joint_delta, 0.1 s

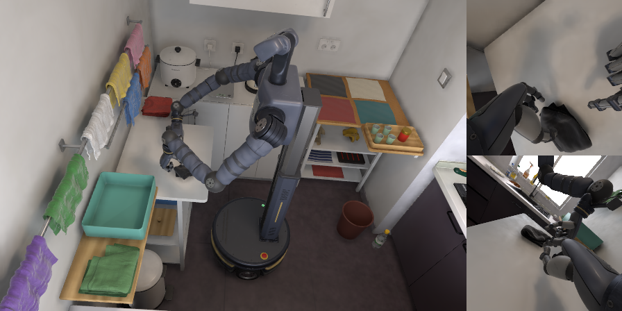R joints 48 35 -77 69 -51 54 83, 486 -82 30, -4 37 -93, -10 92 37, 0, tips 32 78 94, 29 110 121, 5 40 64, -10 38 59, -22 37 55. L joints 35 14 -47 84 32 -98 54, 480 71 46, -55 -11 -83, -81 -17 56, 41, tips 15 -8 124, 15 -85 125, 7 -44 74, -10 -40 66, -21 -39 59. Torso joints 848. Base. Camera 257 1202 1370, -4 -69 -73, -99 -4 9

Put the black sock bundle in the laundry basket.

Rt500500500i500500500m500500500r500500500l500500500 L500502497506492503503501t500501500i500500501m500500499r500500500l500500500
